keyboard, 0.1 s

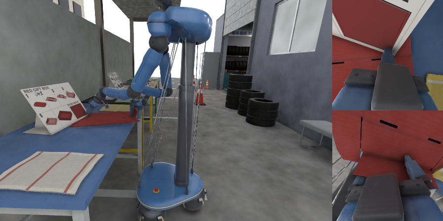R -236 415 1361, -7 100 -1, -70 -4 71, 94. L -617 402 1366, -62 78 -4, -7 0 100, 0. Base. Camera 1232, 1 26 97, 100 -3 0

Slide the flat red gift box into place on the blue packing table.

-
